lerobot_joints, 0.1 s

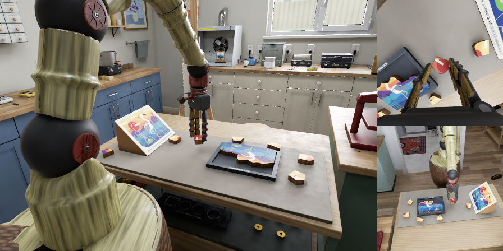R joints 21 20 31 86 1 43 30, 587 -207 943, 1 0 -100, 78 63 1, 51. Torso joints 244. Base. Camera -326 -277 1359, 92 11 -38, 11 -99 -3
{"j1.pos": 20.7, "j2.pos": 19.7, "j3.pos": 30.7, "j4.pos": 86.3, "j5.pos": 0.7, "j6.pos": 42.6, "j7.pos": 29.9, "grip.pos": 39, "t1.pos": 244.3, "forward.pos": 0.0, "left.pos": 0.0, "turn_left.pos": 0.0}

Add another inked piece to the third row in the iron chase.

{"j1.pos": 25.4, "j2.pos": 18.9, "j3.pos": 31.1, "j4.pos": 87.4, "j5.pos": 0.1, "j6.pos": 42.5, "j7.pos": 2.6, "grip.pos": 32, "t1.pos": 244.2, "forward.pos": 0.0, "left.pos": -0.2, "turn_left.pos": 0.0}
